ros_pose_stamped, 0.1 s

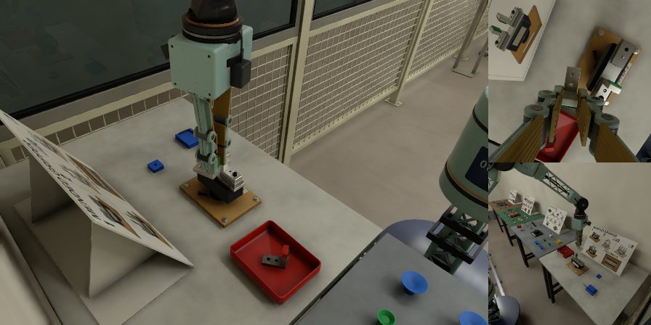R 840 -361 194, 1 0 -100, -94 -33 -1, 21. Camera 1172 64 635, -53 -55 -64, -73 68 3
pose: {position: {x: 0.8400, y: -0.3611, z: 0.1939}, orientation: {x: -0.816, y: 0.579, z: -0.007, w: 0.003}}
gripper: {position: 0.0207}

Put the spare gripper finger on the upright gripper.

pose: {position: {x: 0.8126, y: -0.3963, z: 0.2163}, orientation: {x: -0.776, y: 0.631, z: 0.000, w: -0.001}}
gripper: {position: 0.0090}
